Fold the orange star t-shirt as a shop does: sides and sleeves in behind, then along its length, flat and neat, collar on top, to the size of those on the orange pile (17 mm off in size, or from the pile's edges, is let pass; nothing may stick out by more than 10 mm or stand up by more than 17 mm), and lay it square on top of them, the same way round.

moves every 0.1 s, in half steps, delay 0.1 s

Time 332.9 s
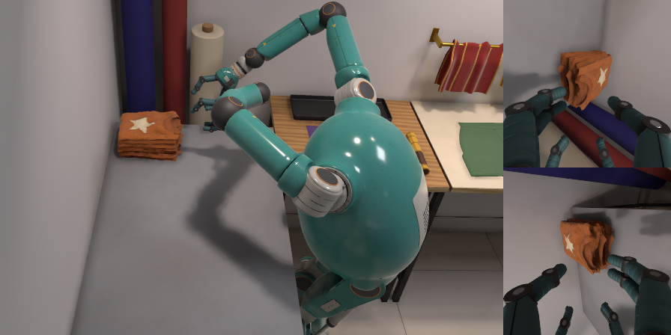C541 R483786665424560475562579503060t500461645i512538646m488538647e589710685 L485787634422560516439421497060t500539645i512462646m488462647e506726557

R445500496498500520500 L444500506502508520500
R444496499497500522500 L444500506502508520500
R444494498497500522500 L444498506504508520500
R446496498499500523500 L444500506504508520500
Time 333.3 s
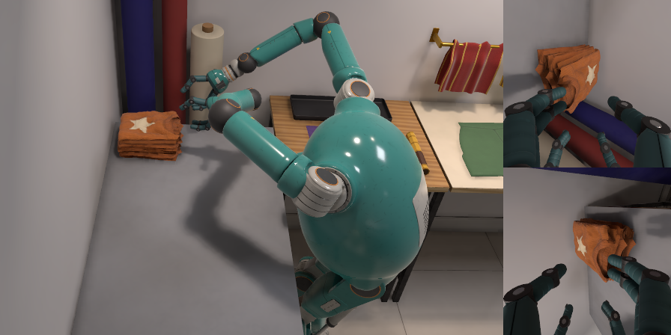C541 R472785664417549475550587503060t500461645i512538646m488538647e586722689 L474786635415548522450413498060t500539645i512462646m488462647e504728556

R445494496499500523500 L444498506504508520500e495506496
R447496496498500520500 L444500506502508520500
R451502497498500512500 L451506504502506513500
R456510499 L458514502
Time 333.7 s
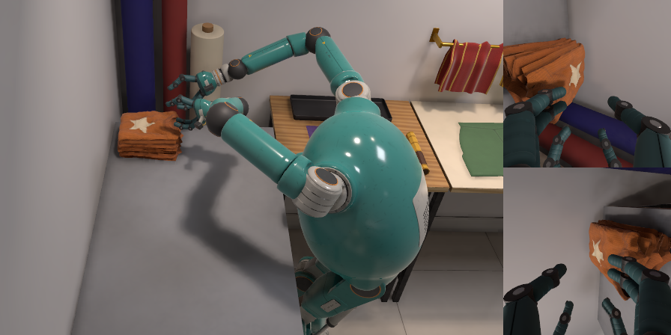C541 R460784664410535474536593502060t500461645i512538646m488538647e581738691 L461785637410534528464407498060t500539645i512462646m488462647e503730554

R457512497 L460516502
R458514500 L461514503
R458514500 L464516502
R461514498 L466516502
